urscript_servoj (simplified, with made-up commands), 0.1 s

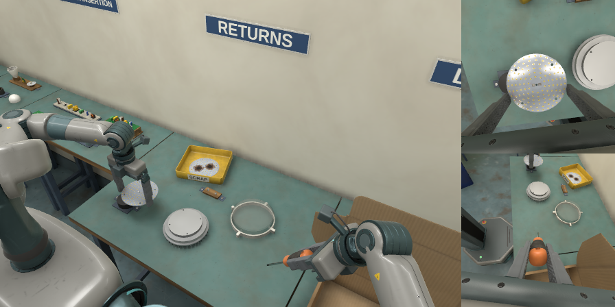R joints 99 89 -80 126 -58 77 -36, 421 -349 272, 15 55 -82, 97 -26 0, 32. L joints 84 57 -86 129 -93 92 73, 468 269 105, 0 1 -100, 1 -100 -1, 126. Torso joints 665. Base. Camera -49 -470 968, 65 42 -63, 54 -84 -1
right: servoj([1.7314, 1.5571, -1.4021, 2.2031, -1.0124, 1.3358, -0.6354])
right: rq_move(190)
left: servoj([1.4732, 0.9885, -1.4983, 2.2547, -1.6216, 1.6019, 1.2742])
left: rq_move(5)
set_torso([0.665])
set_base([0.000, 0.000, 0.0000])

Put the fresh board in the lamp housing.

right: servoj([1.7308, 1.5591, -1.4026, 2.2048, -1.0124, 1.3335, -0.6363])
right: rq_move(255)
left: servoj([1.4780, 0.9492, -1.4963, 2.2549, -1.6164, 1.6035, 1.3138])
left: rq_move(14)
set_base([0.000, 0.000, 0.0004])
